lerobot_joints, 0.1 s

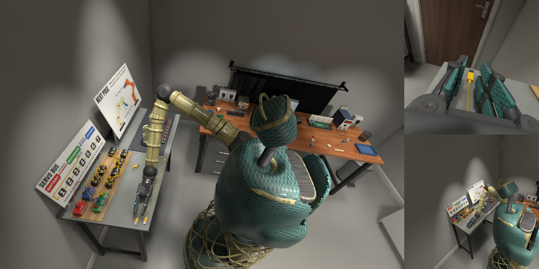R joints 108 28 29 118 81 -38 -1, 593 48 40, 8 96 -26, 100 -8 0, 27. Torso joints 706. Base. Camera 400 503 1140, -10 -71 -70, -99 -1 15
{"j1.pos": 108.0, "j2.pos": 28.5, "j3.pos": 29.0, "j4.pos": 118.4, "j5.pos": 80.7, "j6.pos": -37.9, "j7.pos": -1.4, "grip.pos": 24, "t1.pos": 705.5, "forward.pos": 0.0, "left.pos": 0.0, "turn_left.pos": 0.0}

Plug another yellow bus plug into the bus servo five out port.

{"j1.pos": 107.9, "j2.pos": 28.2, "j3.pos": 29.2, "j4.pos": 118.2, "j5.pos": 81.0, "j6.pos": -37.7, "j7.pos": -1.4, "grip.pos": 24, "t1.pos": 705.5, "forward.pos": 0.0, "left.pos": 0.0, "turn_left.pos": 0.0}
